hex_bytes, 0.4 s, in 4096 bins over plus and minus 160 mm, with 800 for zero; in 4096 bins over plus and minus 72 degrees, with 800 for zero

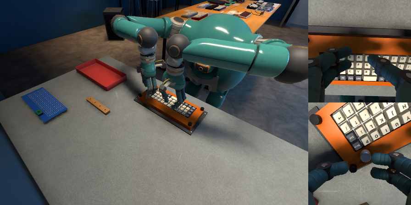R -23 430 536, -1 100 0, 38 1 -92, 30, tips 0 -24 130, 12 23 131, -12 23 131. L 76 421 442, 0 100 0, -77 0 64, 24, tips 0 21 146, 12 -20 147, -12 -20 147. Base. Camera 501, 1 69 72, 100 -1 0

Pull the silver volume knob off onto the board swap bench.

7C4850833800800800C408008008008008008008008008007F77EF82080D80380CCE7800800800800800800800800800800800800
